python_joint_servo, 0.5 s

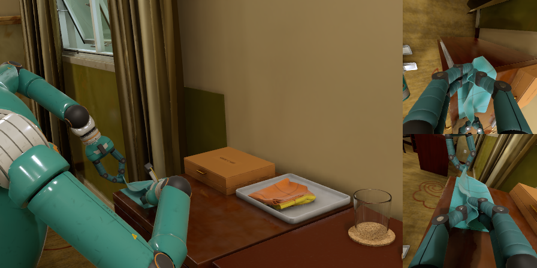R joints 47 37 -38 109 83 -41 26, 439 68 34, 12 93 -34, 93 1 36, 0, tips 0 -2 145, 12 4 147, -12 4 148. L joints 82 95 -82 140 52 -55 -99, 418 269 29, 42 -10 -90, 91 2 42, 0, tips 0 7 146, 12 -2 146, -12 -4 147. Torso joints 421. Base. Camera -33 -1063 520, 48 84 -26, 86 -51 -7
right.servo_j([0.818, 0.638, -0.667, 1.896, 1.452, -0.722, 0.454])
right.gripper.move(0.000)
right.move_thumb(0.000, -0.002, 0.145)
right.move_index(0.012, 0.004, 0.147)
right.move_middle(-0.012, 0.004, 0.148)
left.servo_j([1.438, 1.654, -1.425, 2.450, 0.904, -0.955, -1.732])
left.gripper.move(0.000)
left.move_thumb(0.000, 0.007, 0.146)
left.move_index(0.012, -0.002, 0.146)
left.move_middle(-0.012, -0.004, 0.147)
torso.move(0.421)
base.move(0.000, 0.000, 0.000)

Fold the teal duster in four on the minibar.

right.move_thumb(0.000, 0.000, 0.142)
right.move_index(0.012, 0.002, 0.144)
right.move_middle(-0.012, 0.000, 0.144)
left.servo_j([1.438, 1.654, -1.425, 2.449, 0.905, -0.955, -1.732])
left.move_thumb(0.000, 0.002, 0.142)
left.move_index(0.012, -0.002, 0.144)
left.move_middle(-0.012, -0.002, 0.144)
